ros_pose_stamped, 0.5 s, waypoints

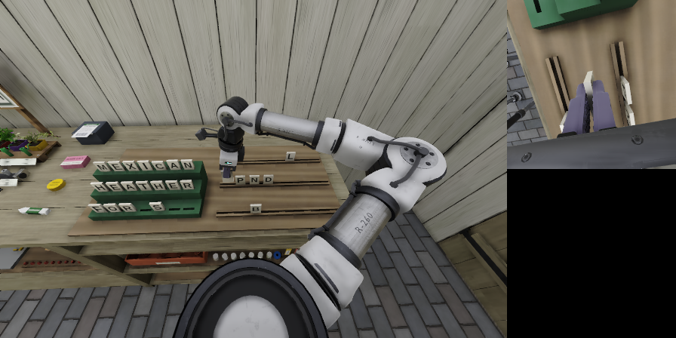R 639 75 152, 0 19 -98, 100 1 0, 6. Base. Camera 249 -3 597, 67 -2 -74, -3 -100 0
pose: {position: {x: 0.6386, y: 0.0751, z: 0.1522}, orientation: {x: -0.701, y: -0.707, z: -0.067, w: 0.069}}
gripper: {position: 0.0059}
base: {forward: 0.0000, left: 0.0000, turn_left: 0.000}

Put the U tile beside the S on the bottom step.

pose: {position: {x: 0.5797, y: 0.2323, z: 0.1372}, orientation: {x: -0.700, y: -0.707, z: -0.068, w: 0.071}}
gripper: {position: 0.0000}
